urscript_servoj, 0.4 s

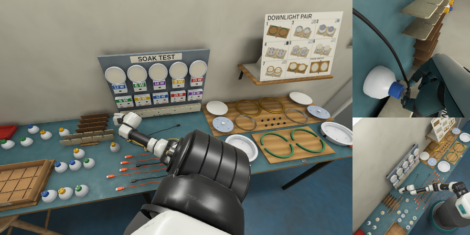R joints 16 27 65 7 -26 -52, 549 -554 54, 35 -76 -55, 86 49 -14, 10, tips 15 29 124, 15 64 125, 7 44 74, -10 40 66, -21 39 60. Torso joints 438. Base. Head -69 46. Camera 21 -81 722, 24 -65 -72, -94 -35 0
servoj([0.2709, 0.4743, 1.1321, 0.1184, -0.4603, -0.9129])
rq_move(229)
set_thumb([0.015, 0.029, 0.124])
set_index([0.015, 0.064, 0.125])
set_middle([0.007, 0.044, 0.074])
set_ring([-0.010, 0.040, 0.066])
set_little([-0.021, 0.039, 0.060])
set_torso([0.438])
set_base([0.000, 0.000, 0.0000])
set_head([-1.2109, 0.8010])

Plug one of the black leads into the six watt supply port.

servoj([0.2698, 0.4736, 1.1336, 0.1169, -0.4610, -0.9116])
rq_move(255)
set_thumb([0.015, 0.037, 0.124])
set_index([0.016, 0.056, 0.126])
set_middle([0.007, 0.044, 0.073])
set_base([0.000, 0.000, -0.0001])
set_head([-1.2090, 0.8011])
